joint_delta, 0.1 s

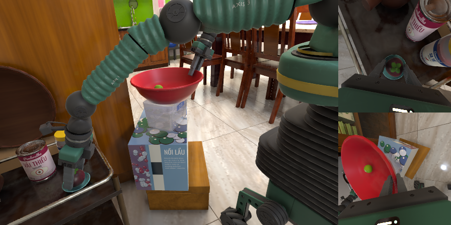R joints -19 70 -3 50 39 55 -2, 625 119 653, 1 50 -86, -1 -86 -50, 15. L joints 45 89 -26 46 44 31 158, 437 741 489, 21 29 -93, 82 -57 0, 57. Torso joints 433. Base. Camera -120 704 920, 77 -45 -45, -53 -84 -7

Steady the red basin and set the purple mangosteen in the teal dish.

R498500497499498501504494 L500500499498499502502517 B500500500
